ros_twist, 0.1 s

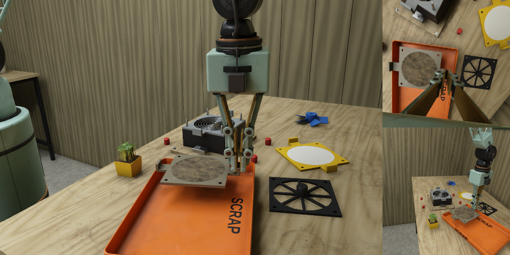R 221 -713 82, 0 0 -100, 37 -93 0, 5. Base. Camera -371 -1000 408, 77 53 -35, 55 -83 -5

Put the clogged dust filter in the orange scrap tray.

twist: {linear: {x: 0.000, y: 0.009, z: -0.073}, angular: {x: 0.00, y: 0.00, z: 0.00}}
gripper: {position: 0.000}
cmd_vel: {linear: {x: 0.000, y: 0.000}, angular: {z: 0.00}}
